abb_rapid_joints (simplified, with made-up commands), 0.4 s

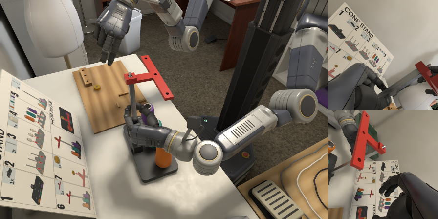R joints -23 59 18 85 -4 -96 -49, 623 -80 315, 35 -20 -92, 67 73 10, 46, tips 15 17 124, 24 78 126, 6 78 125, -10 40 66, -22 39 59. L joints 27 55 -54 39 135 -64 -9, 643 68 230, -25 -97 0, -97 25 1, 1, tips 16 -36 124, 16 -58 125, 7 -45 63, -10 -43 56, -22 -42 51. Torso joints 608. Base. Camera 843 442 663, -44 -53 -72, -79 61 3
T_ROB_R: MoveAbsJ [-22.9,59.2,17.8,85.0,-3.8,-95.9,-49.3], v10, fine, tool0;
T_ROB_R: g_MoveTo 46.2;
T_ROB_R: Set_thumb [14.8,16.6,124.4];
T_ROB_R: Set_index [23.8,77.8,125.7];
T_ROB_R: Set_middle [6.3,77.8,125.3];
T_ROB_R: Set_ring [-9.9,40.1,66.1];
T_ROB_R: Set_little [-21.6,39.4,59.3];
T_ROB_L: MoveAbsJ [26.6,54.9,-53.5,39.0,135.5,-63.8,-8.9], v10, fine, tool0;
T_ROB_L: g_MoveTo 0.8;
T_ROB_L: Set_thumb [15.9,-35.9,124.4];
T_ROB_L: Set_index [15.9,-58.4,125.0];
T_ROB_L: Set_middle [6.6,-45.2,63.0];
T_ROB_L: Set_ring [-9.9,-42.8,55.8];
T_ROB_L: Set_little [-21.8,-41.9,50.8];
Set_torso [607.7];
Set_base [0.0,0.0,0.0];

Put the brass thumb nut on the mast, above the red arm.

T_ROB_R: MoveAbsJ [-19.4,49.6,24.2,88.2,-5.1,-90.8,-42.9], v300, fine, tool0;
T_ROB_R: g_MoveTo 43.3;
T_ROB_R: Set_thumb [14.9,17.3,124.0];
T_ROB_R: Set_index [23.8,76.4,125.9];
T_ROB_R: Set_middle [6.3,75.5,125.2];
T_ROB_R: Set_ring [-10.1,40.1,66.8];
T_ROB_R: Set_little [-21.3,39.3,58.7];
T_ROB_L: MoveAbsJ [26.4,54.8,-53.5,38.4,135.3,-64.0,-9.3], v10, fine, tool0;
T_ROB_L: g_MoveTo 0.0;
T_ROB_L: Set_thumb [13.3,-65.2,111.2];
T_ROB_L: Set_index [21.8,-28.6,110.0];
T_ROB_L: Set_middle [6.5,-44.7,63.2];
T_ROB_L: Set_ring [-10.2,-42.2,56.1];
T_ROB_L: Set_little [-21.4,-41.9,50.7];
Set_base [-0.2,-0.1,0.0];
